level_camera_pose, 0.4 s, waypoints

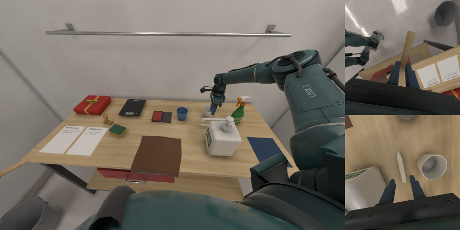R 253 468 559, 0 100 0, 11 0 99, 36. L -467 308 101, 0 100 -1, -74 1 68, 15. Base. Head -22 42. Camera 1357, 0 67 74, 100 0 0
R563617390500600500511500599036 L383577275500600499426501568015 B500500500 E500500

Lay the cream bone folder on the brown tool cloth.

R565649388500600500515500599036 L383577275500600499426501568010
